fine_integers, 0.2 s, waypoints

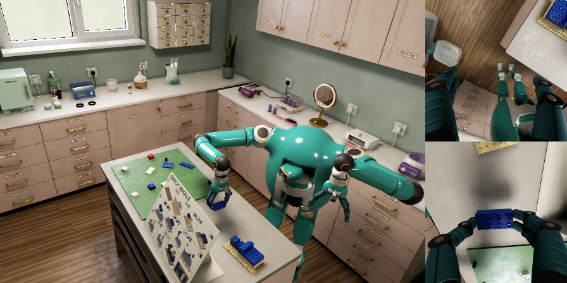R 438 -286 116, 0 -1 -100, 85 -53 1, 58, tips 0 -40 145, 12 35 146, -12 35 146. L 399 183 265, 0 0 -100, 0 -100 0, 126, tips 0 75 145, 12 -74 147, -12 -74 147. Base. Camera 1460 160 1105, -78 -38 -50, -46 89 5
43843,-28551,11627,27382,15181,-66,5755,0,-3996,14509,1152,3476,14640,-1151,3462,14650,39922,18334,26540,31379,3,-14,12610,0,7514,14545,1152,-7403,14656,-1152,-7403,14656,0,0,0

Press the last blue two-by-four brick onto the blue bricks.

47307,-22226,11627,27322,15267,23,4286,0,-1494,14005,1152,1574,14241,-1152,1460,14246,39946,18402,26591,31414,3,2,12610,0,7514,14545,1152,-7403,14656,-1152,-7403,14656,-12,-30,0
